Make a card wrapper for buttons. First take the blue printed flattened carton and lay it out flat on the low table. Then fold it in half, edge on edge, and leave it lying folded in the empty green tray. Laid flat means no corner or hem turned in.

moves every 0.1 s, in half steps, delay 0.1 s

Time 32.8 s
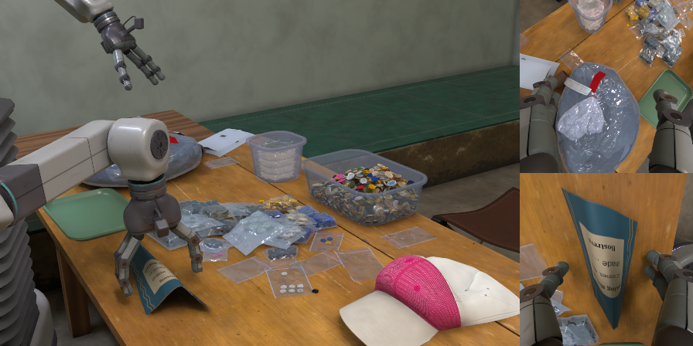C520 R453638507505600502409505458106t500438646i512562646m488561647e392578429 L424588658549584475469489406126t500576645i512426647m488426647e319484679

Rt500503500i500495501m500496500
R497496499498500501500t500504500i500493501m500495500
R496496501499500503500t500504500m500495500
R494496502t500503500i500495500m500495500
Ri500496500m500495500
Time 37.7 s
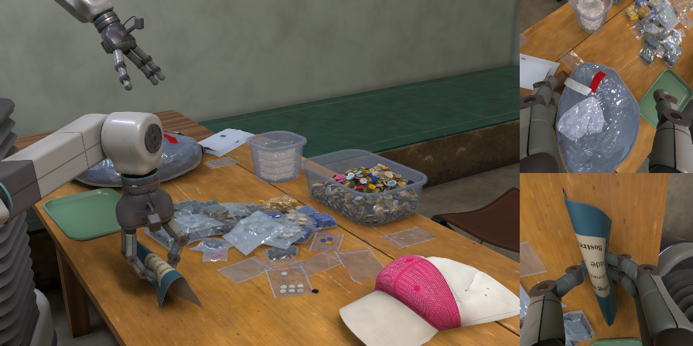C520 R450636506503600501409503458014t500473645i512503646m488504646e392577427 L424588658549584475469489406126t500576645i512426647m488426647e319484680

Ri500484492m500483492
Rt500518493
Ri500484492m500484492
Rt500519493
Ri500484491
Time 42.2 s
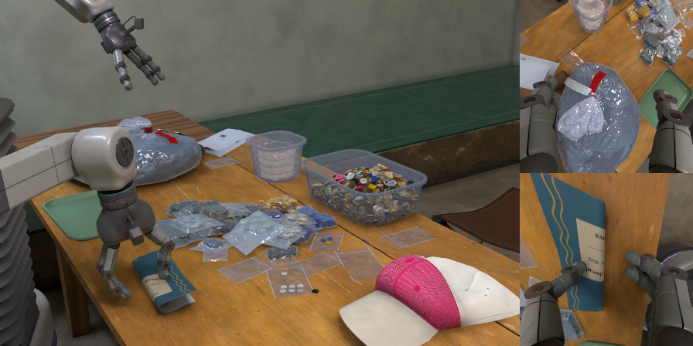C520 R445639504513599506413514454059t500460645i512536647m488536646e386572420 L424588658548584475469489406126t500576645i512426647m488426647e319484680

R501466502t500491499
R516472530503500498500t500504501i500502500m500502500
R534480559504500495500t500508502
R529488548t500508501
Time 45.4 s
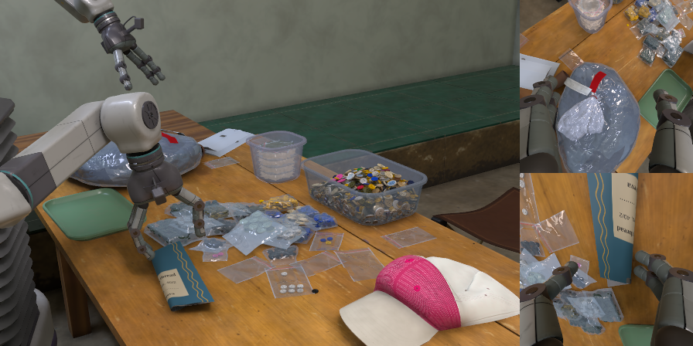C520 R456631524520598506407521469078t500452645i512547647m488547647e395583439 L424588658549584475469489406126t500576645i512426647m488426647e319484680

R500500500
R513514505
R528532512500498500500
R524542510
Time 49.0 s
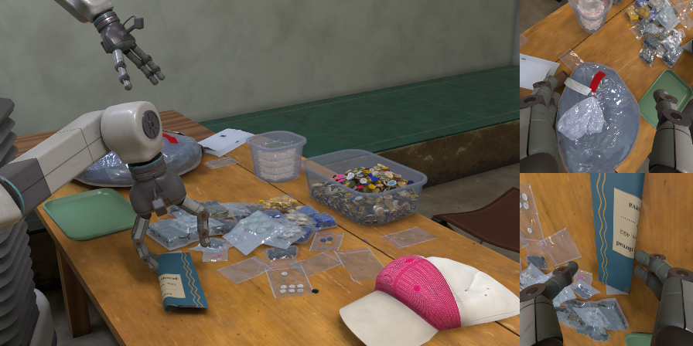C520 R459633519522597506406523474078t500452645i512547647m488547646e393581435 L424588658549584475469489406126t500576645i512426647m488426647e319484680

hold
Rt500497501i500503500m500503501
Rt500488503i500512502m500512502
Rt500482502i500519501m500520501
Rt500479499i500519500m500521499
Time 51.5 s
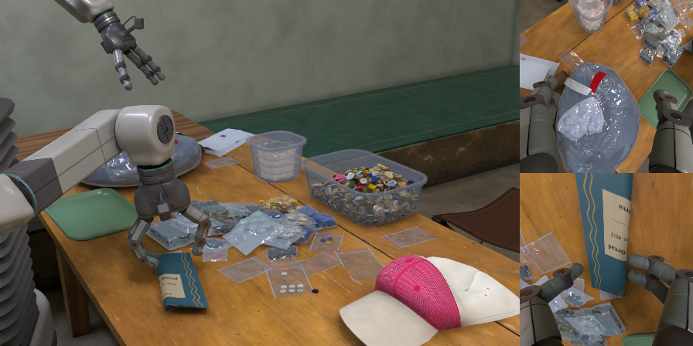C520 R457636517510599502404510475056t500462637i512536636m488536636e396582438 L424588658549584475469489406126t500576645i512426647m488426647e319484680

Rt500501498
R497502499499500503500t500501499i500499500m500499500
R499502498499502506500t500500498i500501500m500500501
R498502497t500500498i500501500
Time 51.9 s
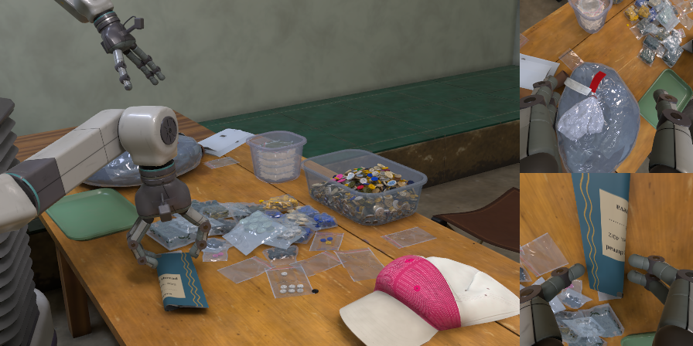C520 R456636517507600501403507475055t500463637i512535635m488535635e396582438 L424588658549584475469489406126t500576645i512426647m488426647e319484680

R498502497499500503500i500501500m500501500
R496502498499500503500t500501498
R497502499499500503500
R496502498498500504500t500501499
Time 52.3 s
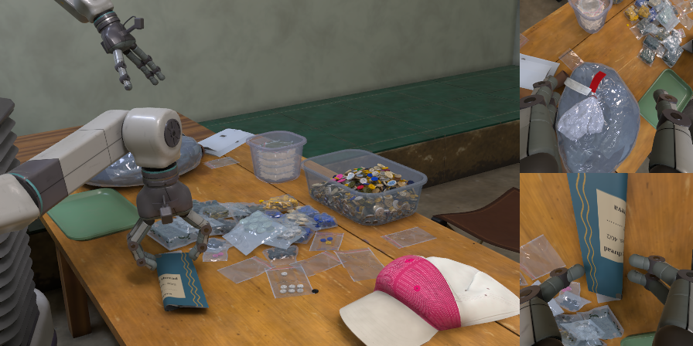C520 R456637517504600501403504476055t500463635i512536635m488536635e397582439 L424588658549584475469489406126t500576645i512426647m488426647e319484680

R498506497499500506500t500500499
R498518497e498508511
R498530497499500503500
R496536498499500503500
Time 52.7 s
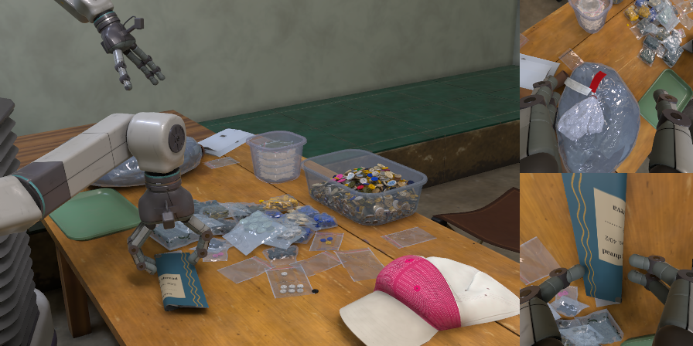C520 R456641517501600500403501476055t500463634i512536635m488536635e397583440 L424588658548584475469489406126t500576645i512426647m488426647e319484680

R500532500t500502498i500497497m500497497
R498524501t500505495i500495495m500495495
R499512498i500495496m500495496
R499504498i500496498m500496498
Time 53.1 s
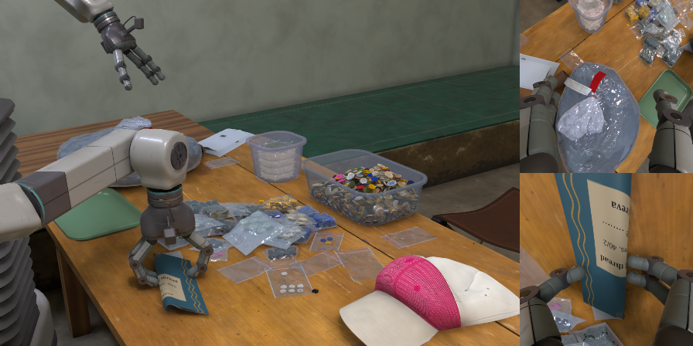C520 R456647517500600500403500476050t500466631i512533632m488533632e396584441 L424588658549584475469489406126t500576645i512426647m488426647e319484679

hold
Rt500502500
Rt500499503i500501500m500500499
Rt500502500i500498499m500497499
Rt500504499i500496499m500496499
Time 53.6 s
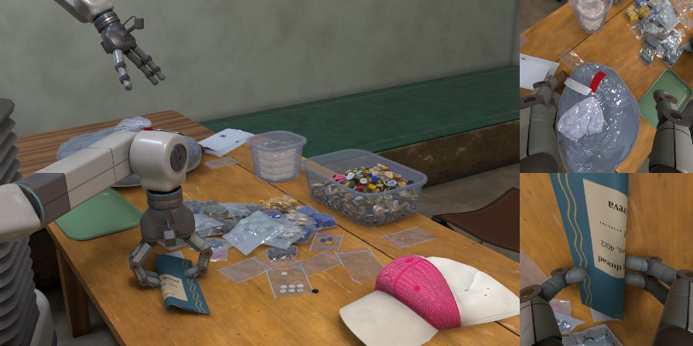C520 R456647517500600500403500476046t500467630i512531631m488531631e396584441 L424588658549584475469489406126t500576645i512426647m488426647e319484679

hold
Rt500505499i500495499m500495499
Rt500503499i500497499
Rm500497499
Rt500502500m500498500
Ri500498500
R502496499t500501500i500499500
R499482498
R499464498
R500454500i500501500m500501500
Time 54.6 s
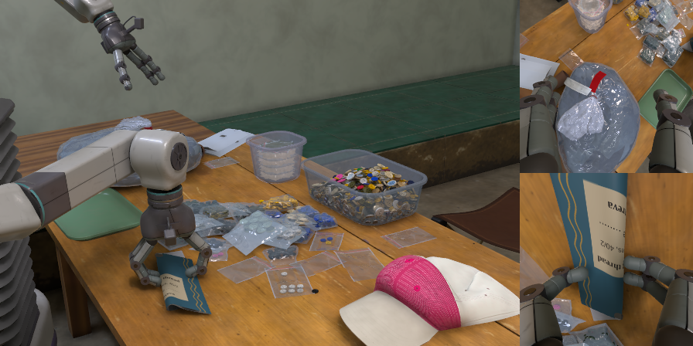C520 R456646517500600500403500476042t500469629i512528631m488528631e396584441 L424588658548584475469489406126t500576645i512426647m488426647e319484679

R500454500
R499468498
hold
hold
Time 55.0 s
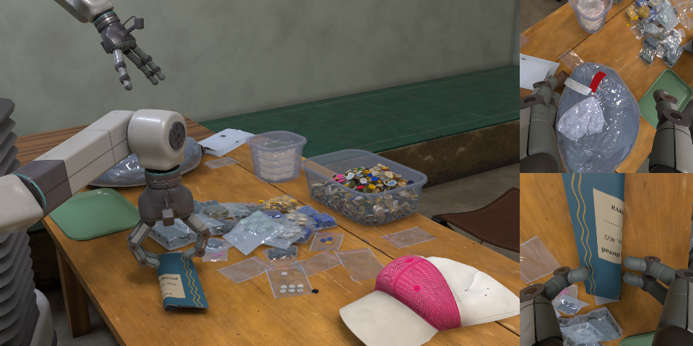C520 R456638517500600500403500476041t500470629i512529631m488529631e397583440 L424588658549584475469489406126t500576645i512426647m488426647e319484679

hold
Rt500499502i500501502m500501502
Rt500493508i500510509m500510509
Rt500475517i500526516m500526516
Rt500461515i500538514m500538514
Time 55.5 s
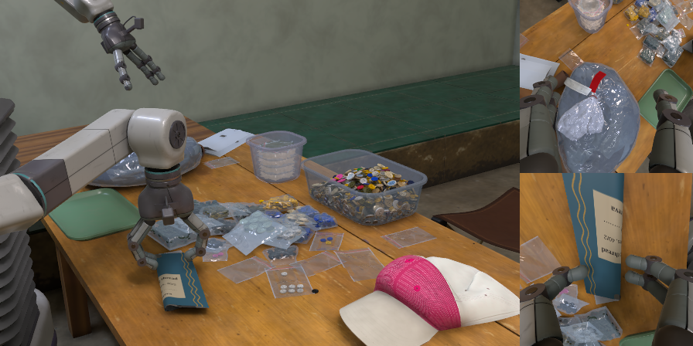C520 R456638517500600500403500476052t500466635i512535637m488535637e397583440 L424588658549584475469489406126t500576645i512426647m488426647e319484679

Rt500464507i500533507m500533507
hold
Rt500491498i500508499m500508499
hold
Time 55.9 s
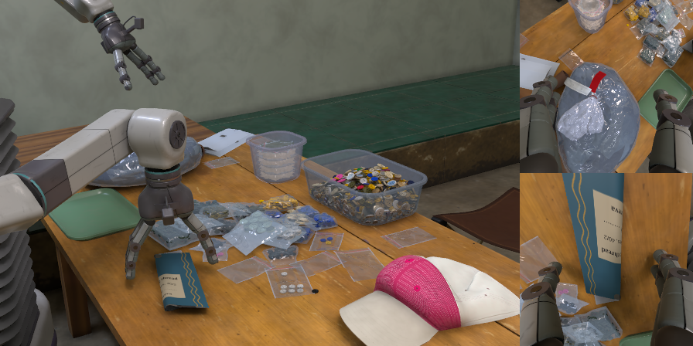C520 R456638517500600500403500476126t500426646i512573647m488573647e397583440 L424588658549584475469489406126t500576645i512426647m488426647e319484679

hold
R501498497t500506500i500495500m500495500
R503498493t500512500i500489500m500489500
R503498491501500497500t500512500i500489500m500489500
R503498491t500510499i500490499m500490499
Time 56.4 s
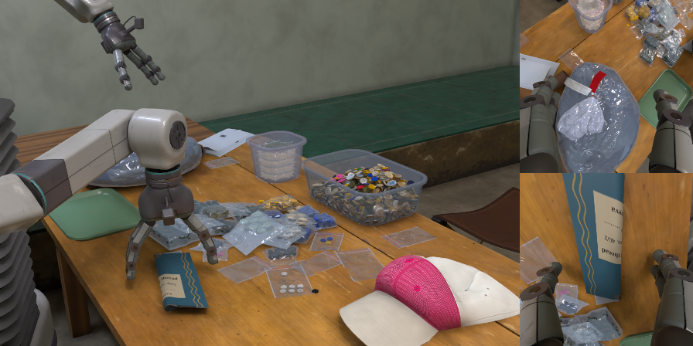C520 R456638516500600500403500476120t500431646i512568647m488569647e398583440 L424588658549584475469489406126t500576645i512426647m488426647e319484679

R503498491t500507499i500490499m500490499
R504498492t500505500i500489500m500489500
R504498492501500497500t500505500i500488500m500488500
R503498491t500506500i500488500m500488500
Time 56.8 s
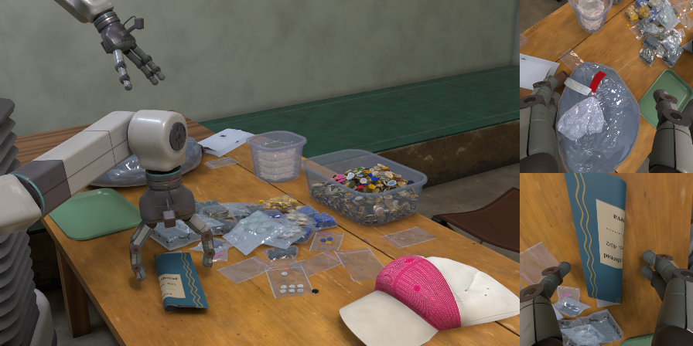C520 R457638514501600500403501476096t500442645i512555646m488555646e397582439 L424588658549584475469489406126t500576645i512426647m488426647e319484679

R502498492t500507500i500495500m500495500
R502498492t500508500i500496500m500496500
R503498491502500499500t500508500i500498500m500498500
R503498491501500497500t500499500i500496500m500496500
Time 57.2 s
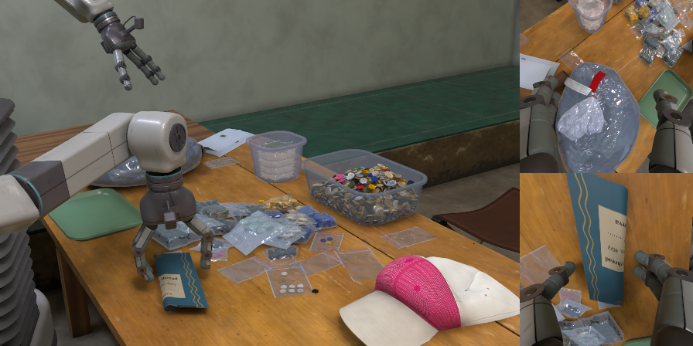C520 R458638513502600500403502476079t500449645i512546647m488546647e397582437 L424588658549584475469489406126t500576645i512426647m488426647e319484679

R504498492t500499500i500499500m500499500
R503498493t500503500
R503498493502500499500t500504500i500498500m500497500
R502498492t500502500i500501500m500501500
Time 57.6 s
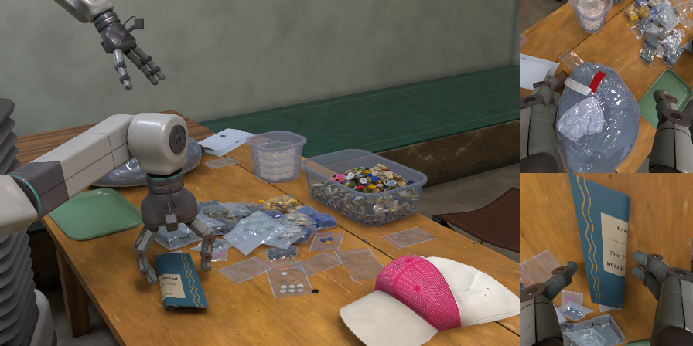C520 R459638511503600500403503476075t500451645i512543647m488543647e397581436 L424588658549584475469489406126t500576645i512426647m488426647e319484679

R503498491501500497500t500502500i500499500m500499500
R503498491i500501500m500501500
R503500493
R503504493
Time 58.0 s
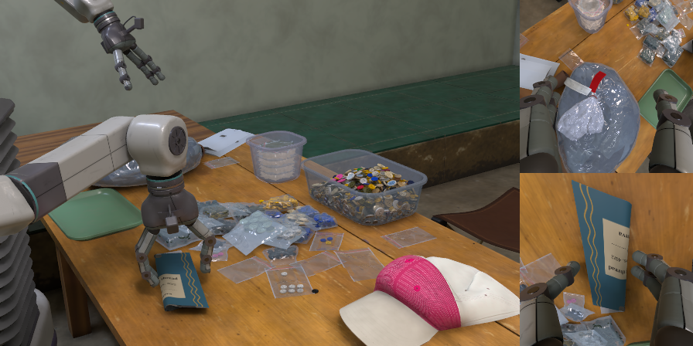C520 R459638510505600501403505476071t500455645i512543647m488543647e396580435 L424588658549584475469489406126t500576645i512426647m488426647e319484679

R501514494502500499500
R499522496t500503500i500497500m500497500
R498520497t500508500i500491500m500492500
R497510499t500512500i500488500m500488500
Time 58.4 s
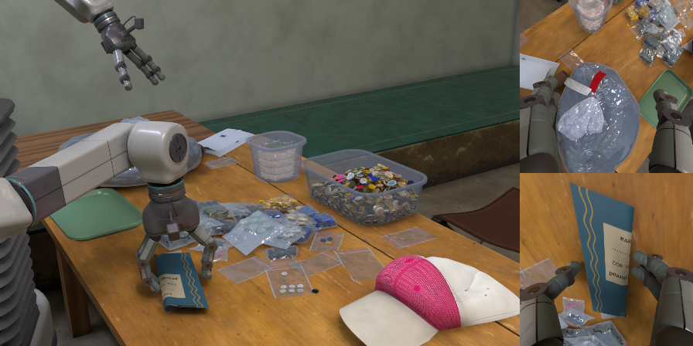C520 R460642509505600501403505476070t500456645i512543647m488543647e395580434 L424588658549584475469489406126t500576645i512426647m488426647e319484679

R496504501t500502500i500499500m500499500
R494500499t500505499i500496499m500496499
Rt500505500i500495500m500495500
R496498498i500495500m500495500e495504506
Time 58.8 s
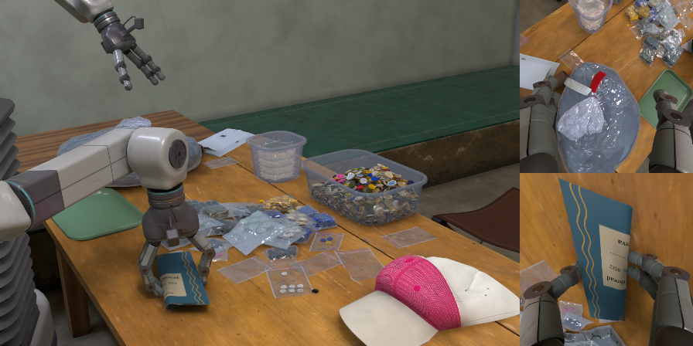C520 R459643509505600501403505476056t500463645i512536647m488536647e395580434 L424588658549584475469489406126t500576645i512426647m488426647e319484679

R496498498t500501500i500499500m500499500
R496498498t500504499i500497499m500497499
R495498496t500508498i500494499m500494499
Rt500509498
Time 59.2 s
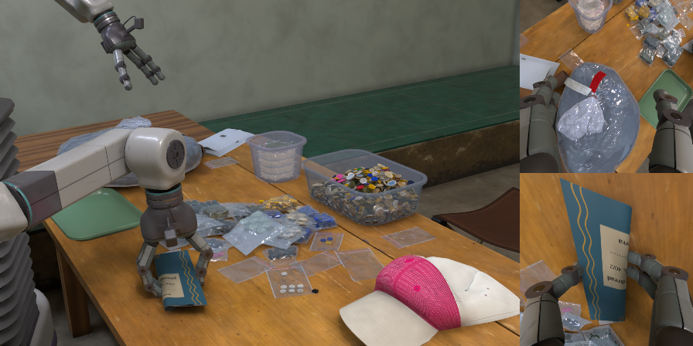C520 R459643509505600501403505476053t500464646i512535647m488535647e394581434 L424588658549584475469489406126t500576645i512426647m488426647e319484680

Rt500508499i500494499m500494499
hold
hold
R496486498
R494472499i500493499
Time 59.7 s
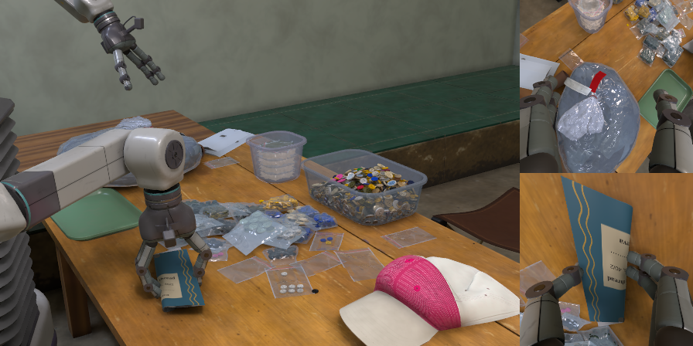C520 R458643508505600501403505476051t500466645i512534646m488534646e394581434 L424588658549584475469489406126t500576645i512426647m488426647e319484680

R493466497t500507499m500494499
R493466497t500507499
R493466497
R494468499
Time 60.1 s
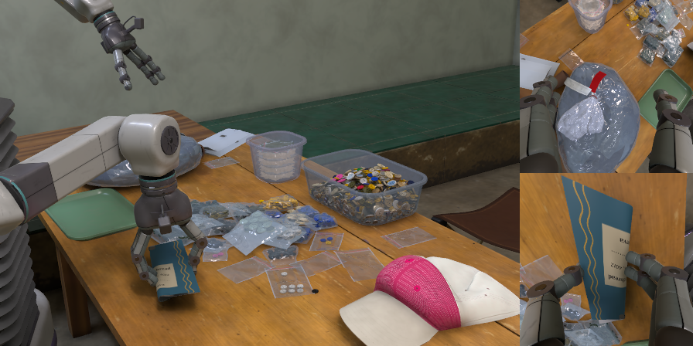C520 R457636508505600501403505476048t500468645i512533646m488532646e394580432 L424588658549584475469489406126t500576645i512426647m488426647e319484680

R496480498
Ri500493500
hold
Ri500493499
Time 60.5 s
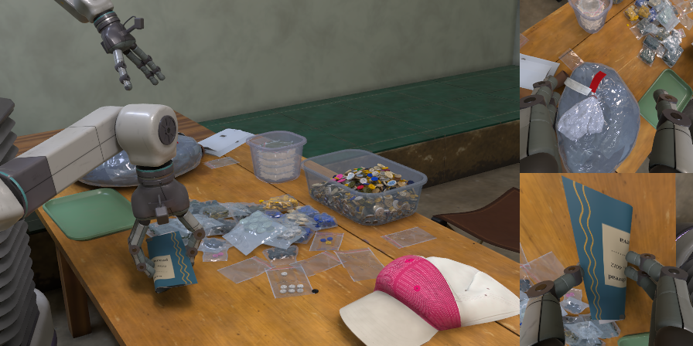C520 R456633508505600501403505476048t500468645i512533647m488532646e394579432 L424588658549584475469489406126t500576645i512426647m488426647e319484680

Rt500507499m500494500
hold
R479492505498490501500i500493499
R451482514498478501500i500492499m500493499
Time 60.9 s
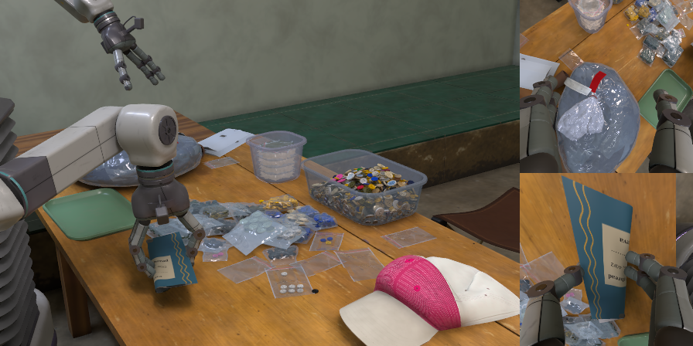C520 R456633508505600501403505475047t500468645i512533647m488532647e394579432 L424588658549584475469489406126t500576645i512426647m488426647e319484680

R436480527498474501500
R434482541498474504500
R441490558498476504500t500508499
R448496573499478503500e508530553
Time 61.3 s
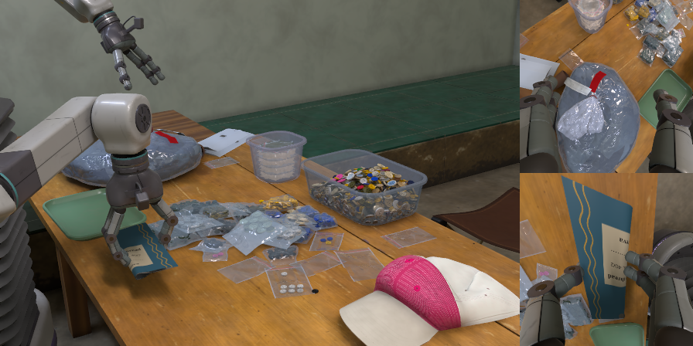C520 R443630515503600500410503458047t500468645i512533647m488532647e393579432 L424588658549584475469489406126t500576645i512426647m488426647e319484680

R452500582499480503500
R454502585499482503500t500507499
R456502587499484503500m500494499
R456502587498484501500t500506499i500493499
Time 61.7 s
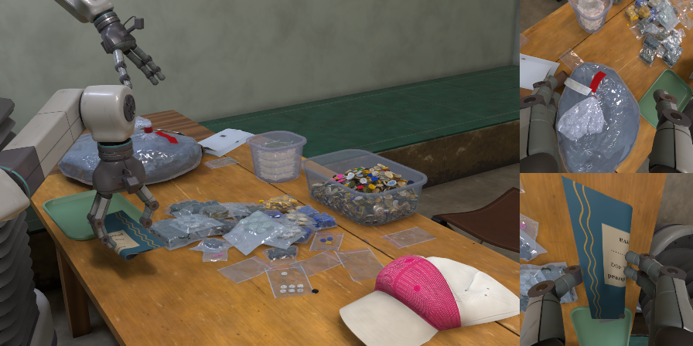C520 R433631533501600500417501445047t500468645i512533647m488532647e396585444 L424588658548584475469489406126t500576645i512426647m488426647e319484680

R455502590498484501500
R457502586501484502500m500495499e508518578
R457502586501482502500e504516580
R456502587499482503500i500494499
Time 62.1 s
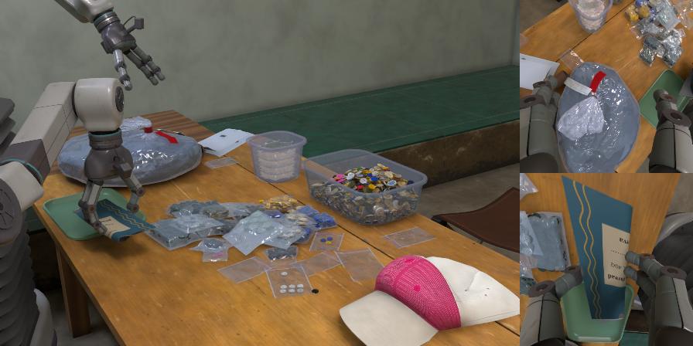C520 R424632552500600499424499435047t500468645i512533647m488532647e399590460 L424588658548584475469489406126t500576645i512426647m488426647e319484680

R457500588499484503500
R457500588501484502500
R457502586501484502500
R456502587501482502500
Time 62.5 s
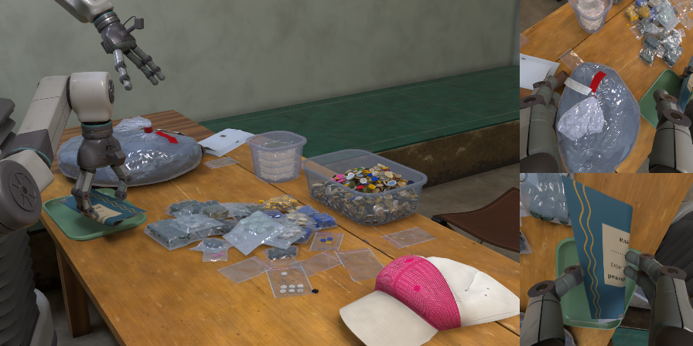C520 R415633571498600498433497426047t500468645i512533647m488532647e400591478 L424588658549584475469489406126t500576645i512426647m488426647e319484679

R467500562500488500500
R484498526
hold
hold
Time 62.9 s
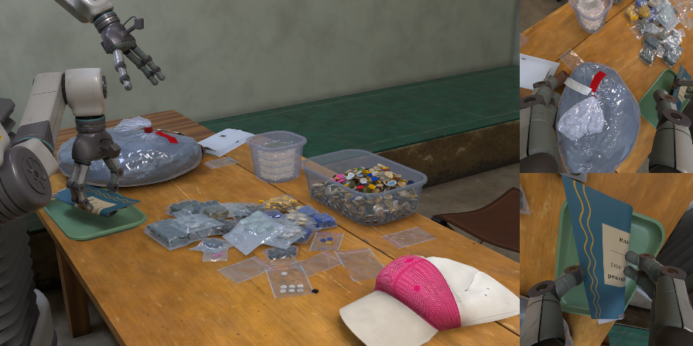C520 R410633582498600497438497422047t500468645i512533647m488532647e400590490 L424588658549584475469489406126t500576645i512426647m488426647e319484679

R501510502
R502524506e494500509
R502528506e493500507
R499524503e495500503
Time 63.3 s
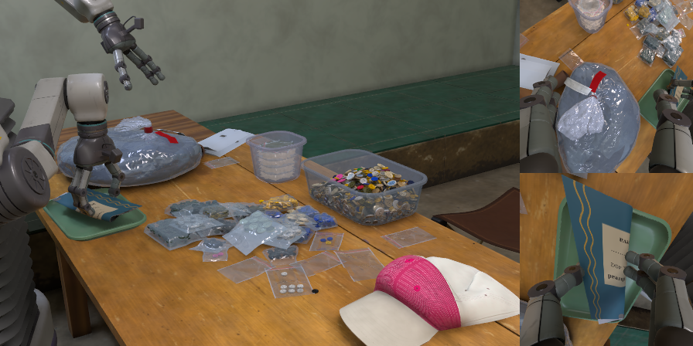C520 R410637583498600497438497422047t500468645i512533647m488532647e400590490 L424588658549584475469489406126t500576645i512426647m488426647e319483679

R499522498
R499520498
R499512498
Ri500494499
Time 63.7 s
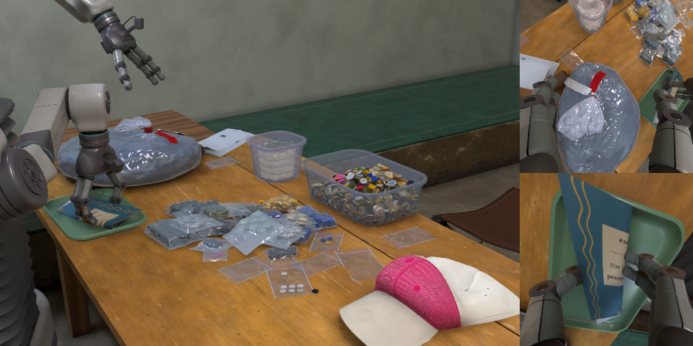C520 R410642583498600497438497422042t500471645i512531647m488529646e399590490 L424588658549584475469489406126t500576645i512426647m488426647e319483680

R499498498t500502500i500496499
Rt500501500
Ri500497499m500499500
Rt500496501i500501500m500503501
Rt500489501i500509500m500511501
Rt500484500i500514500m500515500
Rt500486500i500513500m500513500
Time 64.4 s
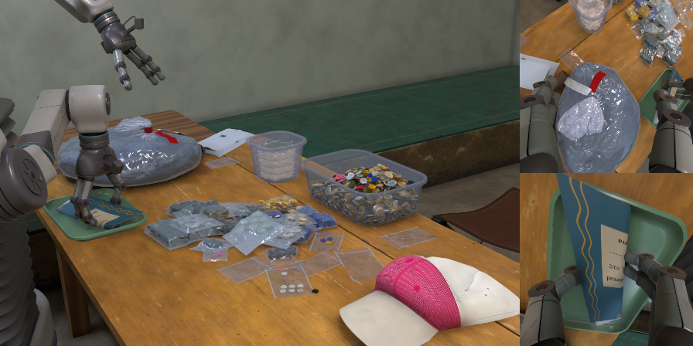C520 R410642583498600497438497422052t500465646i512534647m488534647e399590490 L424588658548584475469489406126t500576645i512426647m488426647e319483680

hold
Rm500504500
hold
hold
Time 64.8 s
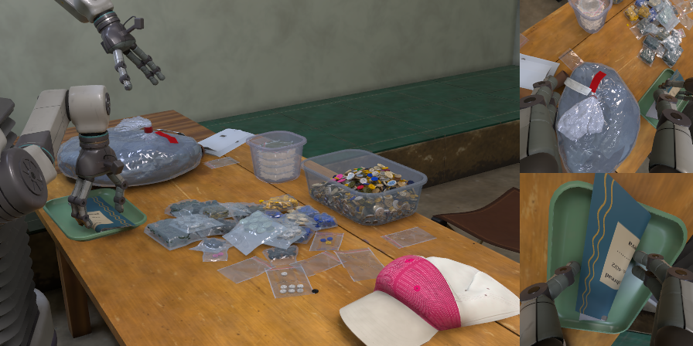C520 R410642583498600497438497422073t500454646i512544647m488544647e399590490 L424588658549584475469489406126t500576645i512426647m488426647e319483680

hold
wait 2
R499492498
R501474497
R502456496
